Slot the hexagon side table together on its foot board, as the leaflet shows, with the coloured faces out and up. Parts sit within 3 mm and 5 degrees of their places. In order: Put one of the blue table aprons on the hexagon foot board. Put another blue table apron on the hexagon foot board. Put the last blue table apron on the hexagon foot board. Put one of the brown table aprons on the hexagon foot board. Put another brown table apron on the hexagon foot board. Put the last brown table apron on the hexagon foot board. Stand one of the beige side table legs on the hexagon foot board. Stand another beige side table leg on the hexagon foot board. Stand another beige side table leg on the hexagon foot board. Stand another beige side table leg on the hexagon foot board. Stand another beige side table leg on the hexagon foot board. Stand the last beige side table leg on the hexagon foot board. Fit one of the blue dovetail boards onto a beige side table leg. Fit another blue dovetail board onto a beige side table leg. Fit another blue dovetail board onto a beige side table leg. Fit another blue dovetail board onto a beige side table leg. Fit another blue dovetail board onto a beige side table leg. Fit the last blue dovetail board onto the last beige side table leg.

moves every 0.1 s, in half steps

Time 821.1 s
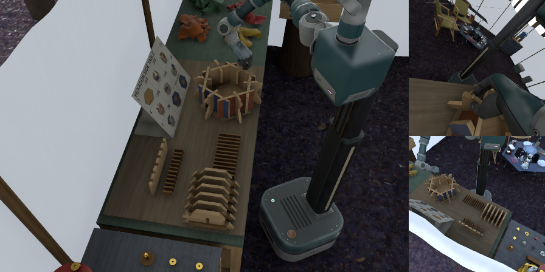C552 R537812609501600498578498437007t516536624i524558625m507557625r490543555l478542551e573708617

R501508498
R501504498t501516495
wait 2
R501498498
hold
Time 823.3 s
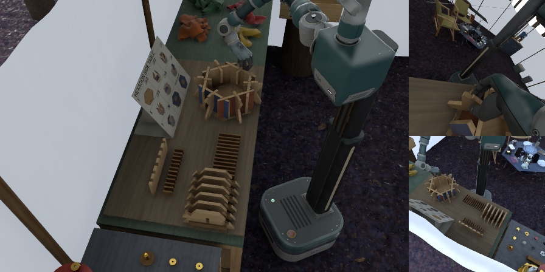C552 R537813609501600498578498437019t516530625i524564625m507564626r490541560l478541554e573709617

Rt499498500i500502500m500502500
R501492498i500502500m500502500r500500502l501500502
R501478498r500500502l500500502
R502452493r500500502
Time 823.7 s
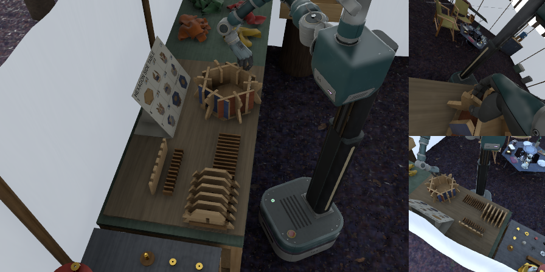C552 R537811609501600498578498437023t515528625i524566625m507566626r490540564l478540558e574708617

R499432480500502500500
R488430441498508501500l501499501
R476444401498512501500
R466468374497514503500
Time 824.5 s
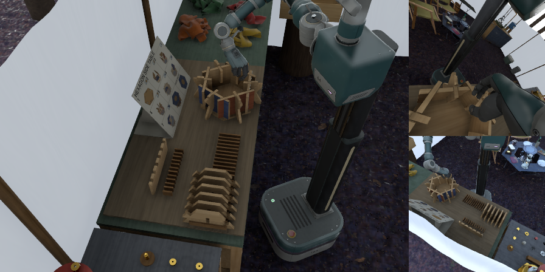C552 R528797572498600496567499426021t515529625i524565625m507565626r490540566l479539560e572708617

R466498364497520503500
R468500364497522503500
R468500364497524505500
R466500364497524505500
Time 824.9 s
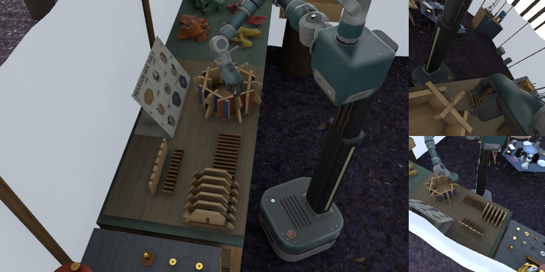C552 R521797545496600496555499417021t515529625i524565625m507565626r490540566l479539560e559710613

R466500364497522505500
R468502366497524505500e415510454
R468500366497524505500
R466498364498524507500
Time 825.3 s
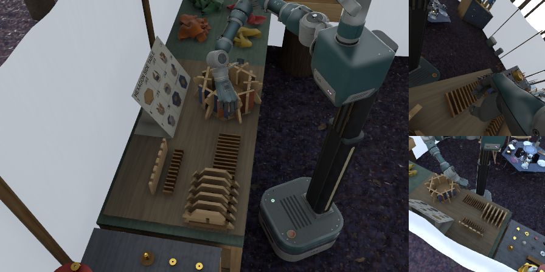C552 R514797518492600496541499409021t515529625i524565625m507565626r490540566l479539560e542713603

R468500364498524507500
R468500364498524507500
R468500366497524505500e416498404
R468500364497524505500
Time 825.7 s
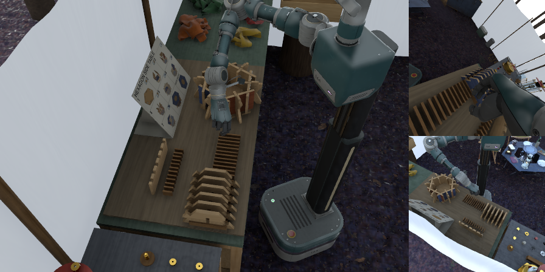C552 R507797491488599496526500403021t515529625i524565625m507565626r490540566l479539560e524714586

R466500364498524507500
R468500364500522506500
R466500366500522506500
R466500364500522506500e460514380
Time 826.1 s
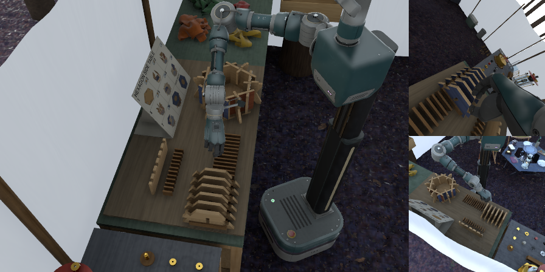C552 R500797464485599498511500401021t515529625i524565625m507565626r490540566l479539560e512715563

R466500364500522506500
R466500364500520506500
R466504364500518506500
R464510367500518506500e500522368
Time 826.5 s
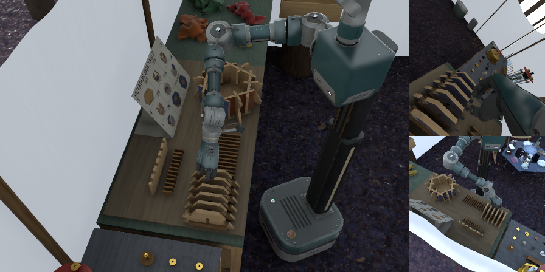C552 R493797437482598500497500400021t515529625i524565625m507565626r490540566l479539560e507719537

R465522371501518504500
R471546390501516504500
R480568416499512504500
R489570457499508504500
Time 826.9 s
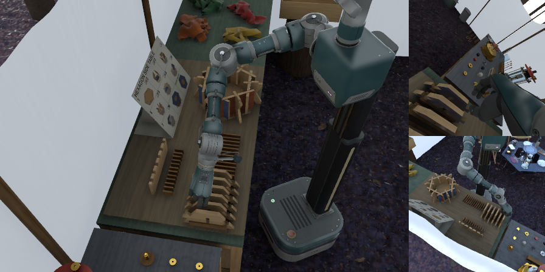C552 R487805415481598503486500401021t515529625i524565625m507565626r490540566l479539560e511726513

R494554487
R499530502
hold
hold
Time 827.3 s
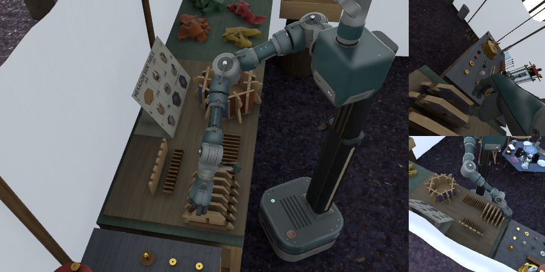C552 R486812413480598503485500401021t515529625i524565625m507565626r490540566l479539560e513731510

hold
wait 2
R503500503
hold
hold
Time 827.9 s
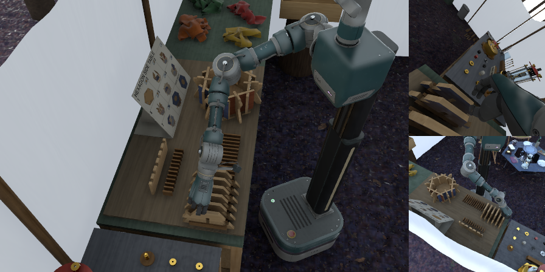C552 R486812414480598503485500401021t515529625i524565625m507565626r490540566l479539560e513732510

hold
R501508498501502502500
R497518497
R499532496501502502500
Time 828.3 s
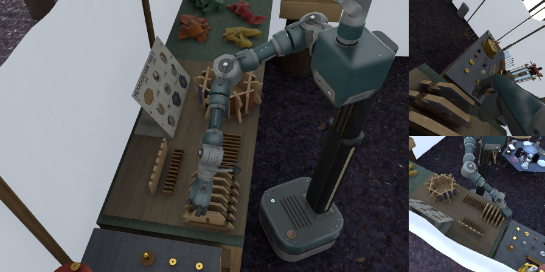C552 R485815413479598503484500401021t515529625i524565625m507565626r490540566l479539560e514733510

R499536496t500503500i500497500m500497500
R502532499t500506500i500495500m500494500
R502518499i500495500e507508488
R504508501t500505500i500495500m500494500
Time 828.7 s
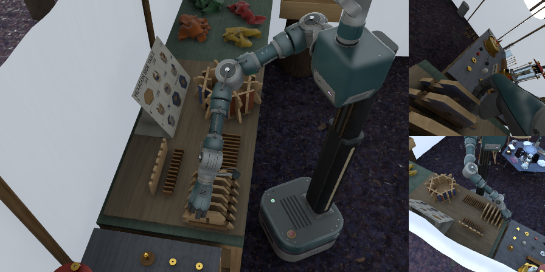C552 R485820413479598503483500401011t515534625i524560625m507560626r490540566l479539560e516736508

Rt500505500i500495500m500494500
Rt500500499i500494500m500499500
Rt500506498i499498499m499497498
Rt501514496i499496498m499495497r500500498l500501498
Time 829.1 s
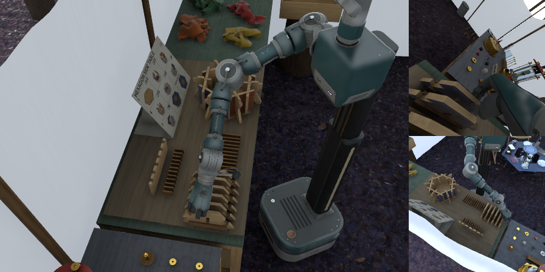C552 R485821413479598503483500401009t515534625i524558626m506557626r490540566l479539560e516736507

R502496499t502520493i498494497m499492496r500500497l501500497
R504488499i498492497r500500497l501500497
R504474499i498491497m500490496r500500497l501500497
R504458499r500500497
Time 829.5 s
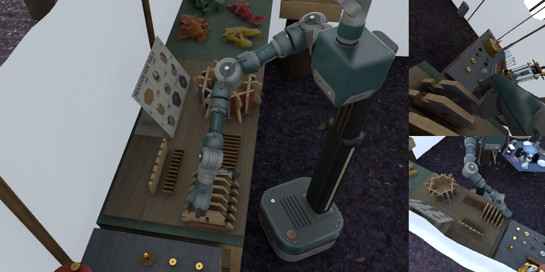C552 R485818413478598503483500401007t515536624i523558626m507558626r490540562l479539556e515735508

R504434499r500500497l500500498
R504412499r500501497l500500498
R505392503e477432523
R507378511r500501497l500501498e477424529
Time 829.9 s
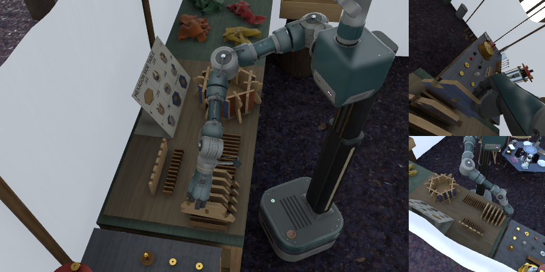C552 R485800413478598503483499401007t515536624i523558626m507557626r490541558l479539553e511726512

R513384534504504499500e478424543
R526410567510508497500e481434561
R535446598519516495500r500501499l500501499e486446570
R539478616525522493500e489458567
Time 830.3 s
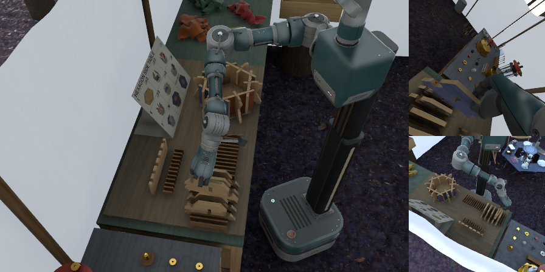C552 R490784428481597512476508403007t515536624i523558626m507557626r490542557l478541551e507712523

R540496620530526490500
R541504622534528487500
R538506620535530484500
R539506622537532482500e502476539
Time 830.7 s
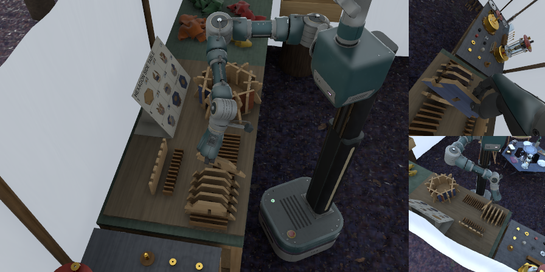C552 R498784454493593535460530414007t516536624i523558626m507557626r490542556l478541551e507706535

R537506623538534479500
R537506623539536475500
R537508623538538473500
R536508625537540469500e507500548
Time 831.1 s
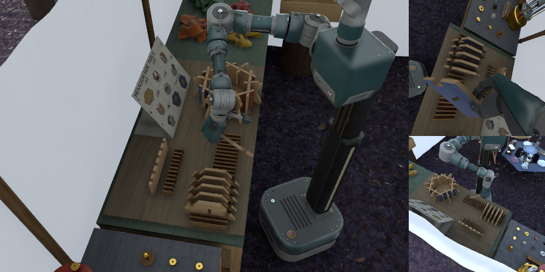C552 R505784479519581556448557436007t516536624i523558626m507557626r490542556l478541551e507703545

R534506626535540468500e510502560
R536508625532540465500t500518494r499501499l500501500e513506565
R536510627531540463500e518512568
R537510629528540459500e522516575
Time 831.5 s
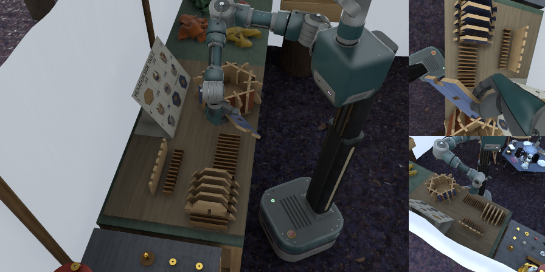C552 R513785505552559561451580465007t516535625i523558626m507557626r489543556l478542551e510703558

R535508629524540458500
R535506629522540459500
R537512631518538460500
R537508631514536459500
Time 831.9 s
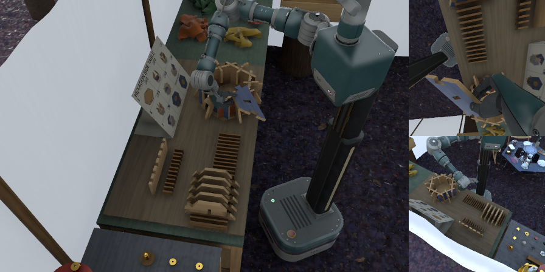C552 R521785531581533549469594488007t516535625i523558626m507556626r489543556l478542551e517707575

R539508630512536460500
R539506630511536462500
R539506630507534465500e560512571
R540506632503532466500e563508566
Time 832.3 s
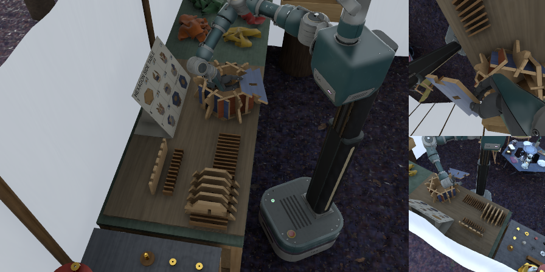C552 R529786557596507528493600498007t516535625i523558626m507556626r489543556l478542551e529711592

R541508630500530471500e558508555
R540512628500528477500t499518493m499492496
R537530616500526484500
R532558595500524492500
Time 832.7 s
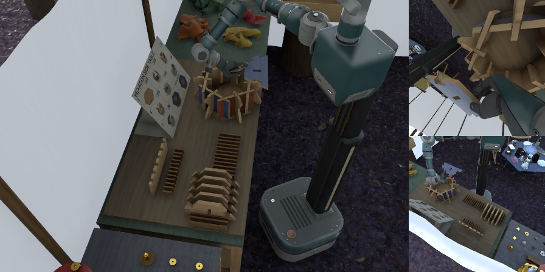C552 R536790581599492508508600498007t516535625i523558626m507556625r489543556l478542551e541713602

R521574563499518498500
R512574528e483538484
R505556505501502502500e481538482
R503536495e491526488
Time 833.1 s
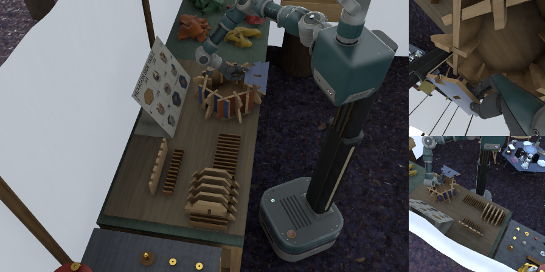C552 R538803587600492502508600497007t516535625i523558626m507556625r489543556l478542551e539719600

R503516497
hold
R504500499500500500500
Rt498518494i499491497m499493497
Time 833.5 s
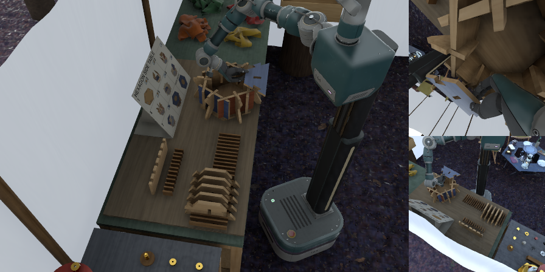C552 R538805587600493502507600497007t516535625i523558626m507556625r489543556l478542551e539720600

hold
hold
hold
R503496497
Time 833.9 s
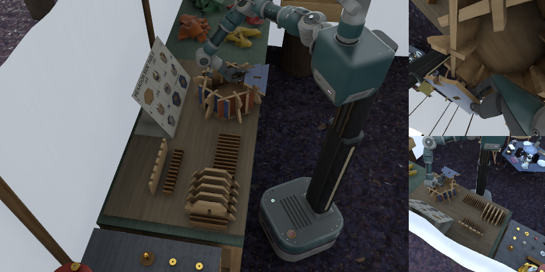C552 R538805587600493502507600497007t515535625i524557626m507557626r489543556l478542551e539720600

hold
hold
hold
R499504498
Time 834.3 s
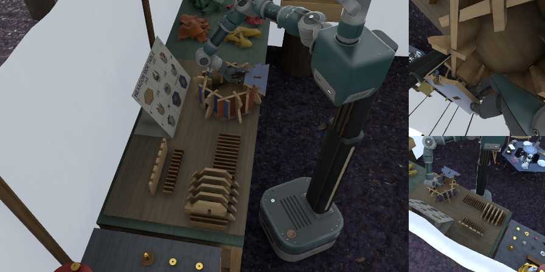C552 R538805586600493502507600497007t515535625i524557626m507557626r489543556l478542551e539720600

R497512497498498499500
R495520497496496499500
R495524497496496499500
R497522497
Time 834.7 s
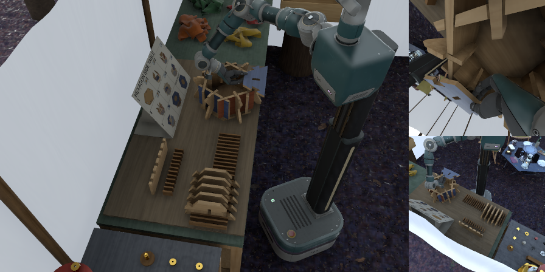C552 R537809586600492504508600495007t515535625i524557626m507557626r489543556l478542551e536723597

R501518498
R502512499
R504508499
hold
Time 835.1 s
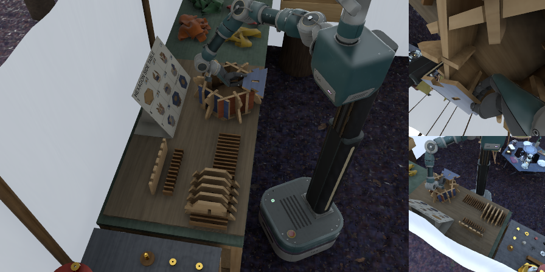C552 R536811586600492504508600495007t514535625i524557626m507557626r489543556l478542551e535725595

hold
hold
R501498498503496503500
R499498498506494507500t501514495i499494498m499494497
R501498498506494507500t500505499i500498499m500498499
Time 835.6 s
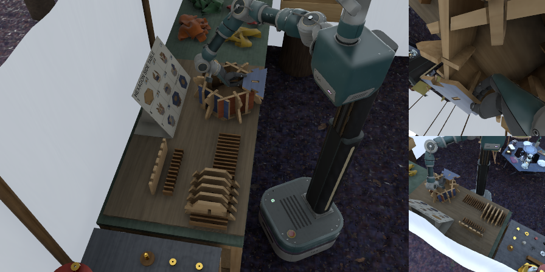C552 R536811586600495506505600498007t514535625i524557626m506557626r489543556l478542551e535725596

R501498498t500499500i500501500m500501500
Rt500499500m500501500
Rt500499500i500502500m500502500
Rt500498500i500503500m500502500
R504498499t500495500i500505500m500506500r500499501l500499501
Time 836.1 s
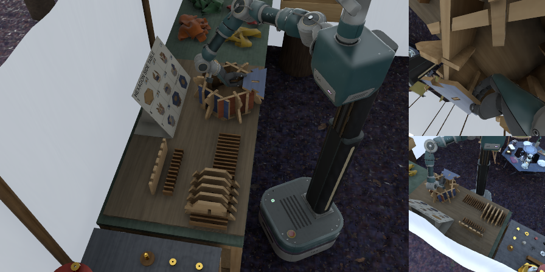C552 R536811586600495507505600499013t514532625i524560626m506560626r489543556l478542551e535724596

Rt500496499r500499502l500500503
Rt501499499m500503499r500498506l500499504
Rr500499504l501498506
Rt501499500i500502500m500502500r501498504l501498504
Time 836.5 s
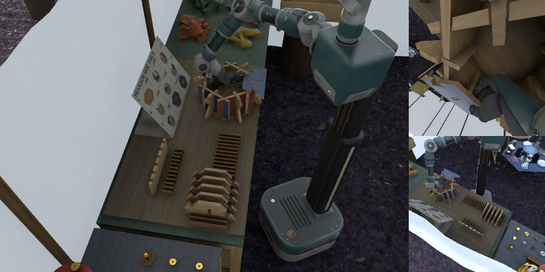C552 R536811586600495507505600499020t515529624i524564626m506564625r490541561l478540556e535724596

R498498499502500506500t500498500i500503500r501499503l501500502
R488496501503500512500i500502500r500499503l501500502
R474490503504500522500
R466484505505500528500r500500502
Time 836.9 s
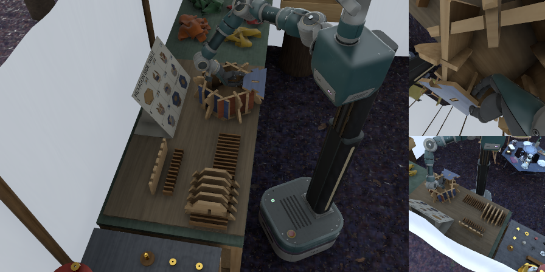C552 R533811586600503507497600500024t515527624i524566626m506566626r490539564l479540559e536722597

R474468505504500524500r500501501
R485450500502500514500r500501501
R490428480503496510500
R490416455503492510500i500499500m500499500
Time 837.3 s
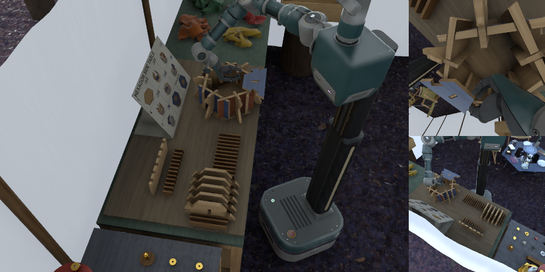C552 R529803586599515508485599502024t515527624i524566626m506566626r490540566l479540559e542716603

R484432417503484512500t500505499i500497499m500497499
R476458388504478514500t500501500i500499500m500499500e465488476
R469482368504474514500
R468492364502472516500
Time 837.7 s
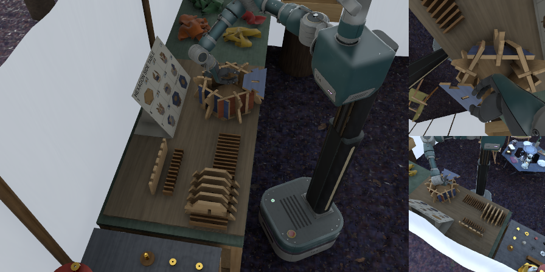C552 R524793567595524522475597502020t515529624i524565626m506565625r490540566l479540559e538713600

R472498365498470517500
R474496366495468520500
R475494368494466522500e433496421
R473494367492466525500
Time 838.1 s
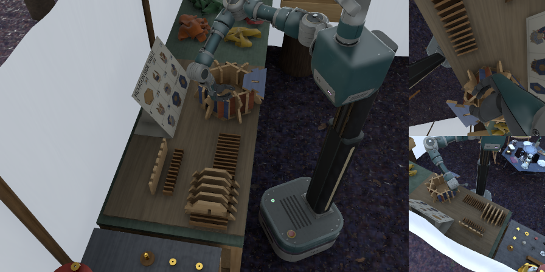C552 R517793541583537542463593493021t515529624i524565626m506565625r490540566l479540559e524714585

R473494367488464526500
R475494368485464529500
R477494369482462532500
R476494372478462535500e467492424
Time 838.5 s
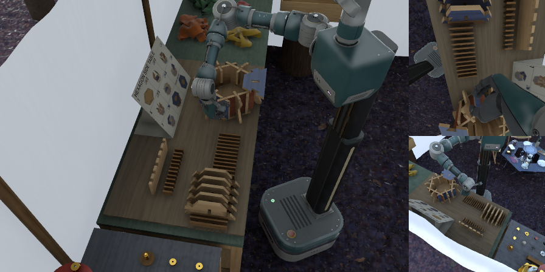C552 R510793515561555556450582473021t515529624i524565626m506565625r490540566l479540559e514713568

R476494372476462535500e472488425
R476494372476462535500
R478494371473462532500
R477494374471462531500
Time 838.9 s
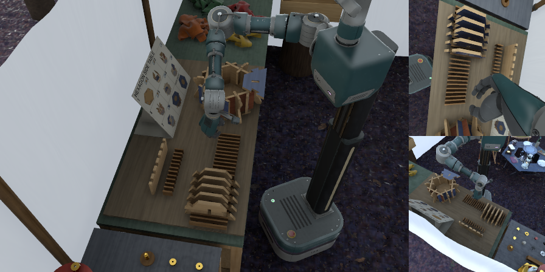C552 R504793489530576558444563446021t515529624i524565626m506565625r490540566l479540559e509712552

R475496376468462527500
R476498378467464525500e493510442
R473498377468464521500e494506448
R471498377468466519500
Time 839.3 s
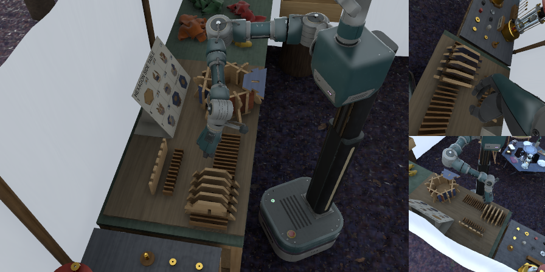C552 R498793463503590544453540421021t515529624i524565626m506565625r490540566l479540559e507713540

R469500378467468517500
R470504380467470515500
R470518382468470513500
R472536389472472512500e510544437
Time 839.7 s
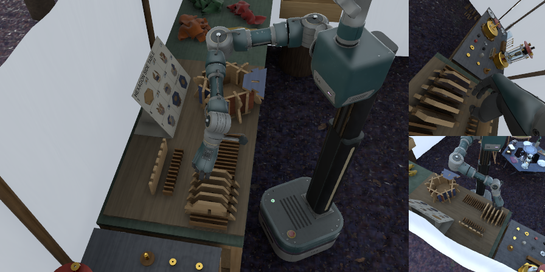C552 R491794437486597522469517406021t515529624i524565626m506565625r490540566l479540559e507719529

R476564411473476509500e515556446
R483584436477480506500e519564462
R490580470485486504500
R495556491
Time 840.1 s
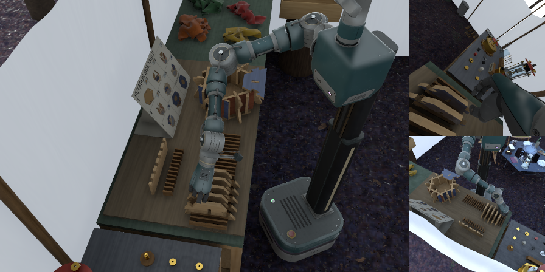C552 R487808422480598505483502402021t515529624i524565626m506565625r490540566l479540559e511730520

R499530502
R503514503498500501500
R501502502
hold
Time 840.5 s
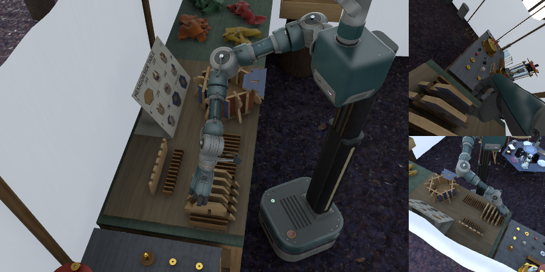C552 R487812422480598503484500401021t515529624i524565626m506565625r490540566l479540559e511732520

hold
hold
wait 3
R502506499
R501514498
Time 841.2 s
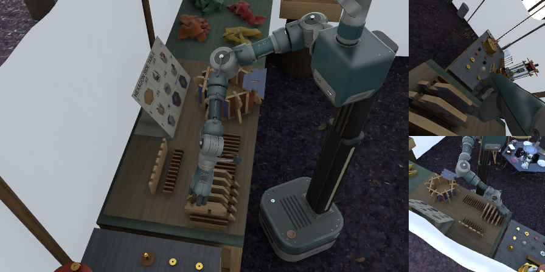C552 R486813423480598503483500401021t515529624i524565626m506565625r490540566l479540559e511733520

R503526497
R503536497498500501500
R503536497
R503530497t500502500i500496500m500497500
